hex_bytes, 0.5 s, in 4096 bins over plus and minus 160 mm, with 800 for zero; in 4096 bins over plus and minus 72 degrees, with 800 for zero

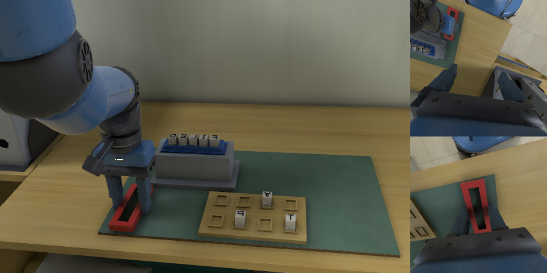R -158 493 668, 0 100 0, -98 0 19, 42. L -301 260 760, 0 100 0, -100 0 0, 94. Camera 518, -2 48 88, 100 5 0

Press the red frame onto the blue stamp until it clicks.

6786EC3ED7A37DDB81AE7800800800800800800000
